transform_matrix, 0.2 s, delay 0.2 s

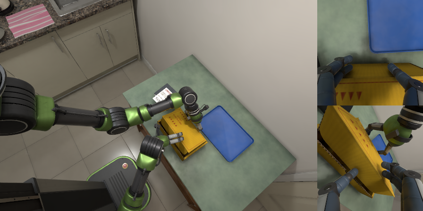R 503 -15 998, 79 -9 -60, 51 -43 74, 53, tips 0 -36 146, 12 33 146, -12 34 147. L 661 13 927, 17 -2 -98, -10 -100 1, 80, tips 0 49 145, 12 -48 147, -12 -48 147. Base. Camera 308 -145 1830, 24 35 -90, 84 -55 1
right matrix: 0.325 0.515 0.793 0.503 0.898 -0.431 -0.089 -0.015 0.296 0.741 -0.603 0.998; gripper: 0.053; thumb: 0.000 -0.036 0.146; index: 0.012 0.033 0.146; middle: -0.012 0.034 0.147
left matrix: 0.980 -0.099 0.172 0.661 -0.096 -0.995 -0.023 0.013 0.173 0.006 -0.985 0.927; gripper: 0.080; thumb: 0.000 0.049 0.145; index: 0.012 -0.048 0.147; middle: -0.012 -0.048 0.147
base: 0.000 0.000 0.000

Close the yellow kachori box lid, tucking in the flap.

right matrix: 0.310 0.477 0.822 0.498 0.900 -0.426 -0.092 -0.016 0.306 0.769 -0.562 0.980; gripper: 0.035; thumb: 0.000 -0.026 0.144; index: 0.012 0.026 0.145; middle: -0.012 0.026 0.146
left matrix: 0.980 -0.105 0.172 0.659 -0.103 -0.995 -0.018 0.012 0.173 0.000 -0.985 0.925; gripper: 0.081; thumb: 0.000 0.050 0.146; index: 0.012 -0.049 0.146; middle: -0.012 -0.047 0.147
